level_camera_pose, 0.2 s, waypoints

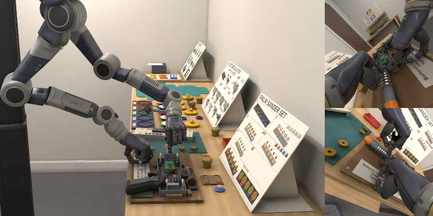R -74 617 1407, 8 100 0, 100 -8 4, 1, tips 19 36 105, 18 60 108, 7 45 62, -10 43 56, -22 42 51. L 41 567 1426, 3 92 -39, -4 39 92, 0, tips 21 -44 80, 21 -45 124, 6 -44 74, -10 -40 66, -22 -39 59. Base. Camera 614, 0 27 96, 100 -1 0
R481654602508600500600492504001t500500500i500500500m500500500r500500500l500500500 L510642606503592461496539592000t500500500i500500500m500500500r500500500l500500500 B500500500

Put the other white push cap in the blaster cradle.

R482655602508600500600492504007t500495501i500504499 L509646607502593463496537593000t500500501i499508496
